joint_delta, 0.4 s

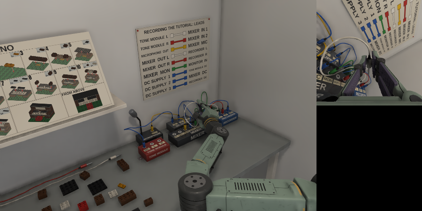R joints -43 87 97 115 25 -39 11, 847 -259 192, 80 -59 13, -39 -33 86, 13. Torso joints 581. Base. Camera 226 595 706, 66 -61 -43, -70 -71 -8

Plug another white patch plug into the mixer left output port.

R634711592473264343729494 B500500500
